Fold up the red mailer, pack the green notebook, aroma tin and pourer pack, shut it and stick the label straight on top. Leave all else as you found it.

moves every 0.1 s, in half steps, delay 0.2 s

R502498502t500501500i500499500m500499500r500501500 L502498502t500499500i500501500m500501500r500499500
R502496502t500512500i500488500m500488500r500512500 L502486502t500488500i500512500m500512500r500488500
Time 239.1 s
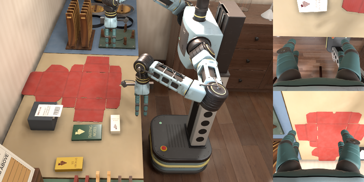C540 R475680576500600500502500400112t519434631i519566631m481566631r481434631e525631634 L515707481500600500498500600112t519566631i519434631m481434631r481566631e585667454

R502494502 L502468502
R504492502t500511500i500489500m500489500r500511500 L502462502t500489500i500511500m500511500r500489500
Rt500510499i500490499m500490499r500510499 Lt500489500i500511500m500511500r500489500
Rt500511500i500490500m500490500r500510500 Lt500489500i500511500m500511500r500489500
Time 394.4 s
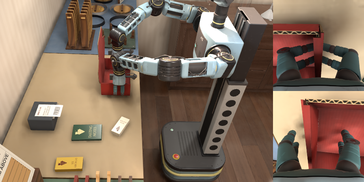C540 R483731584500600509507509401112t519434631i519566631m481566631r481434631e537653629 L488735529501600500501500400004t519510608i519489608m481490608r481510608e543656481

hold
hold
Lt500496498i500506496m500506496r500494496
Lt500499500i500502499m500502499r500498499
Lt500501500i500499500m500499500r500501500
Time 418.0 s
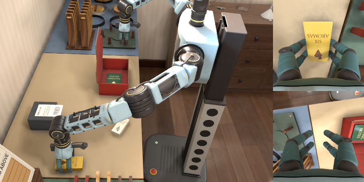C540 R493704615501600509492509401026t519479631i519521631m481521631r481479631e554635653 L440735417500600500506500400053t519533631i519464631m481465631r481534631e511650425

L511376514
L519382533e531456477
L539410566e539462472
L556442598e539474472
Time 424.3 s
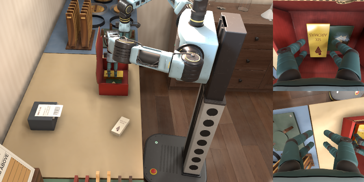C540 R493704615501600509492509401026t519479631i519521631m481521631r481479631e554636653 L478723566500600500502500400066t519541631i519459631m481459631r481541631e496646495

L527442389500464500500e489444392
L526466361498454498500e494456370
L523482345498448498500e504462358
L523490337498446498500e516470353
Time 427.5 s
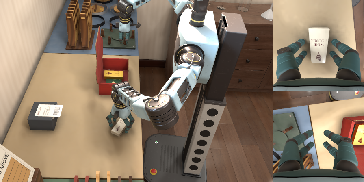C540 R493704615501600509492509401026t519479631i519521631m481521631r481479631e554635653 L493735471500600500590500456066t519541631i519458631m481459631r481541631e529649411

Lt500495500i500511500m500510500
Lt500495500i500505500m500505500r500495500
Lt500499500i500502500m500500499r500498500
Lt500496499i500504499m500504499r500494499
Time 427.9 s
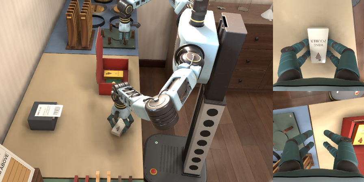C540 R493704615501600509492509401026t519479631i519521631m481521631r481479631e554635653 L493735471500600500590500456042t519529631i519470632m481471631r481530631e529649411

Lt500493498i500510497m500511497r500489497
Lt500491497i500515496m500515496r500485496
Lt500491498m500515497
Lr500487497
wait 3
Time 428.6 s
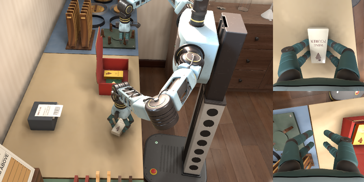C540 R493704615501600509492509401026t519479631i519521631m481521631r481479631e554635653 L493735471500600500590500456039t519527631i519471631m481472631r481528631e529649411

hold
L500498502
hold
hold
L502500502
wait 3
L502476500
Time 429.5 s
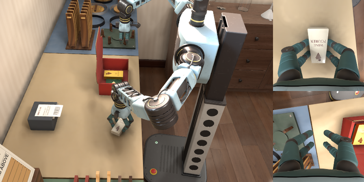C540 R493704615501600509492509401026t519479631i519521631m481521631r481479631e554635653 L493735472500600500590500456039t519527631i519471631m481472631r481528631e528649412

L502450500
L502420500
L502400502
L500386510500504500500
L499386524500512500500
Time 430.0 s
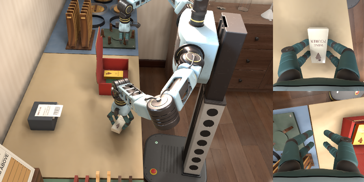C540 R493704615501600509492509401026t519479631i519521631m481521631r481479631e554635653 L493729472500600500590500456039t519527631i519471631m481472631r481528631e531648410

L496406556500526498500
L492436590498540498500e414458550
L489464623498552500500
L486484641500558500500
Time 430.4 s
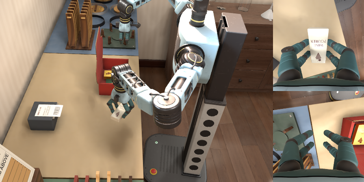C540 R493704615501600509492509401026t519479631i519521631m481521631r481479631e554635653 L493710477500600500586500449039t519527631i519471631m481472631r481528631e527643412

L486494651500562500500
L487498657502564500500
L485500657502566500500e404484638
L483500657502568500500
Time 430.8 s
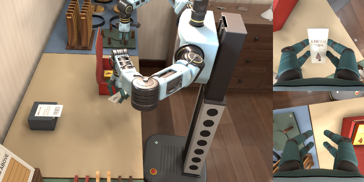C540 R493704615501600509492509401026t519479631i519521631m481521631r481479631e554635653 L490707496500600499569499428039t519527631i519471631m481472631r481528631e512639424

L477500657504568500500
L475500655504566500500
L471498655504566502500
L470498645502562502500e478510641
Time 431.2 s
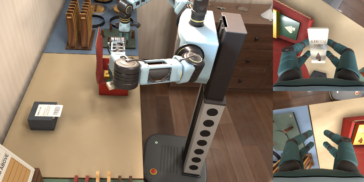C540 R493704615501600509492509401026t519479631i519521631m481521631r481479631e554635653 L486708520501600498539498408039t519527631i519471631m481472631r481528631e498637447

L479498607502546502500
hold
L497500522504512502500
hold
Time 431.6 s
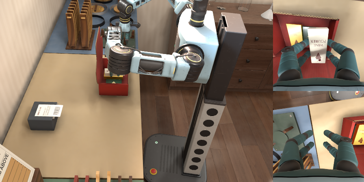C540 R493704615501600509492509401026t519479631i519521631m481521631r481479631e554635653 L481707543501600498506498400039t519527631i519471631m481472631r481528631e493638469

hold
hold
L496530500
L492560498
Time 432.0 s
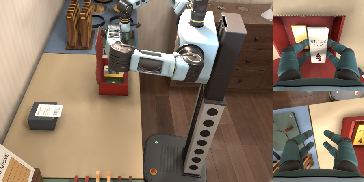C540 R493704615501600509492509401026t519479631i519521631m481521631r481479631e554635653 L481708546500600500501500400039t519527631i519471631m481472631r481528631e493639472

L492584496
L494590496
L498586496
L502576498e501538512
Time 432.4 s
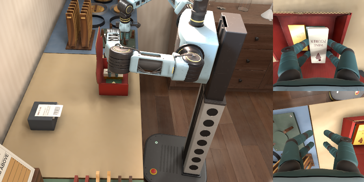C540 R493704615501600509492509401026t519479631i519521631m481521631r481479631e554635653 L480717546500600500501500400039t519527631i519471631m481472631r481528631e492645473

L504562498e501528514
L502546498t500494499i500510498m500510498r500490498
L502528498t500498499i500503499m500504499r500497499
Lt500501500i500499500m500499500r500501500
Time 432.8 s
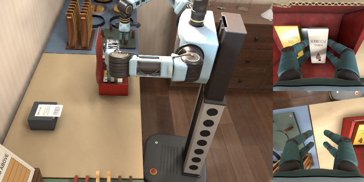C540 R493704615501600509492509401026t519479631i519521631m481521631r481479631e554635653 L479728546500600500501500400039t519527631i519471631m481472631r481528631e492649475

Lt500503500i500497500m500497500r500503500
Lt500505500i500495500m500495500r500505500
Lt500506500i500494500m500494500r500506500
Li500496500m500496500
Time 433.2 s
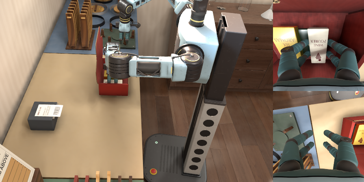C540 R493704615501600509492509401026t519479631i519521631m481521631r481479631e554635653 L479731546500600500501500400043t519529631i519469631m481470631r481529631e492651475

Li500499500r500503500
Lr500501500
hold
hold
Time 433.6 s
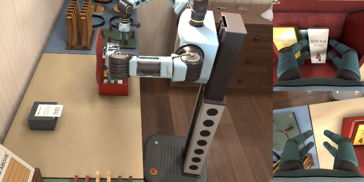C540 R493704615501600509492509401026t519479631i519521631m481521631r481479631e554635653 L479731546500600500501500400053t519535631i519465631m481466631r481535631e492651475

hold
hold
L502500496
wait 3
L508450498t500494500i500506500m500506500r500494500
L512400497t500488500i500512500m500512500r500488500
L514360497i500512500m500512500r500488500e501428480
L512356497t500489500i500512500m500512500r500488500
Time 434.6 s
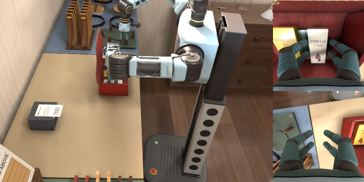C540 R493704615501600509492509401026t519479631i519521631m481521631r481479631e554635653 L480730546500600500501500400051t519534631i519466631m481466631r481534631e492650475

L510392498t500489500i500512500m500512500r500488500
L506438498t500498500i500504499m500504499r500496499
Lt500495498i500509497m500509497r500491497
Lt500499500i500502499m500502499r500498499
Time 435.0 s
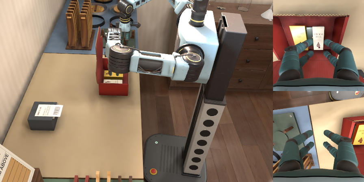C540 R493704615501600509492509401026t519479631i519521631m481521631r481479631e554635653 L481708546499600501501501400020t519518631i519481631m481481631r481519631e493639471

Lt500496500i500506499m500506499r500494499
Lt500494499i500509498m500508498r500492498
Lt500501501i500499501m500499501r500501501
Lt500498499i500503499m500503499r500497499
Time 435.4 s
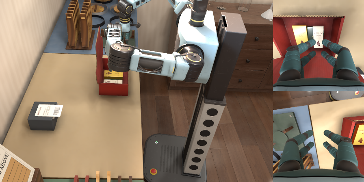C540 R493704615501600509492509401026t519479631i519521631m481521631r481479631e554635653 L481706546500600500501500400014t519516630i519485630m481485630r481515630e493638471

Lt500501500i500498501m500498501r500502501 B498497502
Lt500496499i500504499m500504499r500496499 B492487509
Lt500494498i500509497m500508497r500492497 B485473518
Lt500494498m500509496r500491496 B479461526
